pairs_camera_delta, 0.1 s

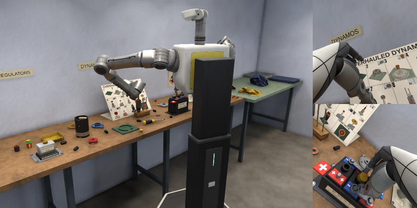R 199 -90 2180, 0 95 31, -78 -19 59, 16, tips 15 29 133, 16 74 135, 7 48 67, -11 47 60. L -268 -119 2013, -38 47 80, 66 74 -12, 73, tips 9 10 133, 17 -110 135, 7 -47 80, -11 -44 71. Base. Camera 1538, 1 -95 -30

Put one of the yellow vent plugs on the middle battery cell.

R: position x=+0 y=+0 z=+1 rotation rx=-0.4 ry=-30.2 rz=-9.1 grip=+2 thumb thumb_x=+0 thumb_y=-1 thumb_z=+0 index index_x=+0 index_y=+0 index_z=+0 middle middle_x=+0 middle_y=+0 middle_z=+1 ring ring_x=+0 ring_y=+0 ring_z=+0 | L: position x=+0 y=+0 z=+0 rotation rx=+0.0 ry=+0.0 rz=-0.1 grip=-1 thumb thumb_x=+0 thumb_y=-1 thumb_z=+0 index index_x=+0 index_y=-2 index_z=+0 middle middle_x=+0 middle_y=+0 middle_z=+0 ring ring_x=+0 ring_y=+0 ring_z=-1 | base forward=+0 left=+0 turn_left=+0.0
